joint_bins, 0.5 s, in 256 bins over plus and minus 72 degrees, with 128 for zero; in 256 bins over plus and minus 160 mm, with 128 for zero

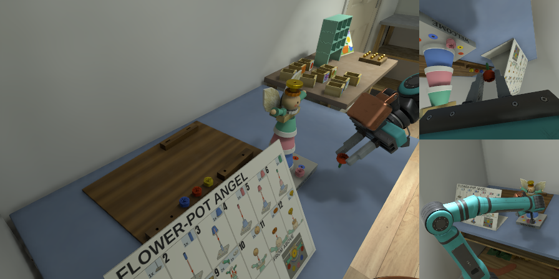R joints 26 -21 131 52 79 -107, 453 2 166, 31 71 -63, -92 40 0, 24. Base. Camera 309 607 586, 59 -56 -58, -68 -73 1

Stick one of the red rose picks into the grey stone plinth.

130 149 121 133 116 118 43 128 128 128
